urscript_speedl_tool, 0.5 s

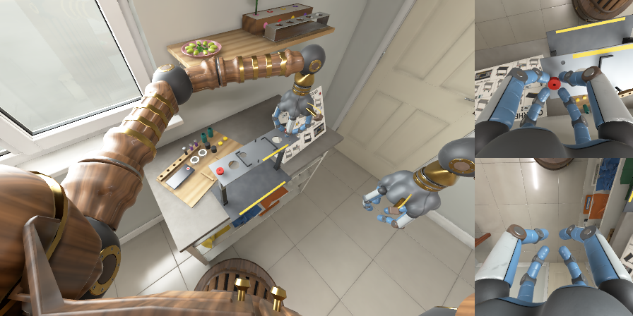R 478 566 221, 0 100 0, 19 0 98, 38, tips 0 -29 179, 28 0 179, 0 29 178, -28 0 179. L 219 514 552, 0 100 0, -32 0 -95, 33, tips 0 27 177, 25 0 176, 0 -25 177, -26 0 176. Base. Camera 815, 0 79 61, 100 0 0

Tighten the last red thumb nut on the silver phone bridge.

speedl(in_tool([0.000, 0.000, 0.000, 0.00, 0.00, 0.00]), a=5) # right
rq_move(205) # right
set_thumb([0.000, 0.000, 0.000]) # right
set_index([0.000, 0.000, 0.000]) # right
set_middle([0.000, 0.000, 0.000]) # right
set_ring([0.000, 0.000, 0.000]) # right
speedl(in_tool([0.000, 0.000, 0.000, 0.01, -0.01, -1.78]), a=5) # left
rq_move(203) # left
set_thumb([0.000, 0.000, 0.000]) # left
set_index([0.000, 0.000, 0.000]) # left
set_middle([0.000, 0.000, 0.000]) # left
set_ring([0.000, 0.000, 0.000]) # left
set_base([0.000, 0.000, 0.000])
